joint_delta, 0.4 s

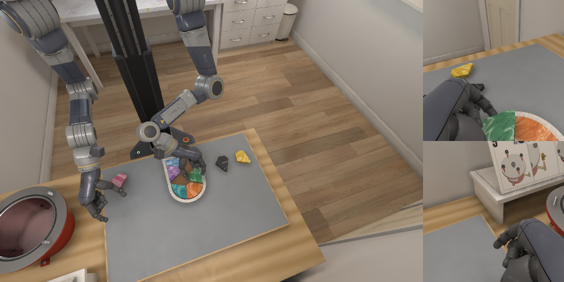R joints -40 -2 35 104 -10 -52 67, 521 -170 104, 43 44 -79, 71 -71 0, 48, tips 15 4 125, 15 89 126, 6 43 74, -10 40 66, -21 39 59. L joints 11 27 -74 79 -23 -107 149, 478 113 52, 52 5 -85, -5 -99 -9, 28, tips 15 -14 125, 14 -71 126, 7 -44 67, -10 -41 60, -22 -40 54. Torso joints 676. Base. Camera 770 44 763, -49 21 -85, 33 94 4

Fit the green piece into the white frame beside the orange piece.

R500500500500501500499500t500500500i500500500m500500500r500500500l500500500 L484487522479481516500485t500495500i501505499m500500500r500500500l500500500 B500500500
